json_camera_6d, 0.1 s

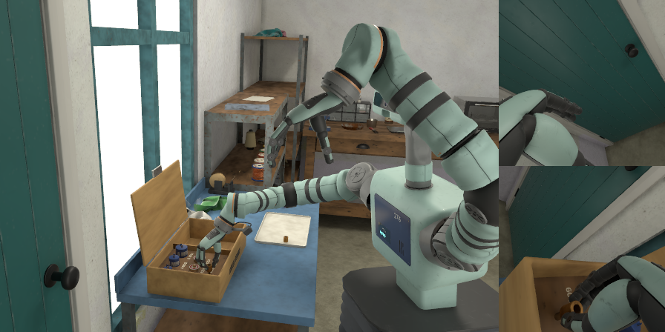R -123 304 1325, -3 96 28, -88 11 -46, 11, tips 13 25 104, 18 49 105, 4 48 106. L 85 -12 720, -3 96 29, 98 -3 19, 81, tips 13 10 103, 18 -89 104, 3 -90 105. Base. Camera 758, 3 -96 -28
{"right": {"position": [-0.123, 0.304, 1.325], "rotation": [0.473, 0.260, -0.842, -0.881, 0.108, -0.461], "gripper": 0.011, "thumb": [0.013, 0.025, 0.104], "index": [0.018, 0.049, 0.105], "middle": [0.004, 0.048, 0.106]}, "left": {"position": [0.085, -0.012, 0.720], "rotation": [-0.186, -0.285, 0.940, 0.982, -0.026, 0.187], "gripper": 0.081, "thumb": [0.013, 0.010, 0.103], "index": [0.018, -0.089, 0.104], "middle": [0.003, -0.090, 0.105]}, "base": [0.000, 0.000, 0.000]}

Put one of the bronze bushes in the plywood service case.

{"right": {"position": [-0.123, 0.308, 1.326], "rotation": [0.473, 0.260, -0.842, -0.881, 0.108, -0.461], "gripper": 0.000, "thumb": [0.014, 0.037, 0.101], "index": [0.017, 0.043, 0.103], "middle": [0.004, 0.043, 0.103]}, "left": {"position": [0.085, -0.012, 0.720], "rotation": [-0.186, -0.286, 0.940, 0.982, -0.025, 0.187], "gripper": 0.081, "thumb": [0.013, 0.010, 0.103], "index": [0.018, -0.089, 0.104], "middle": [0.003, -0.090, 0.105]}, "base": [0.000, 0.000, 0.000]}
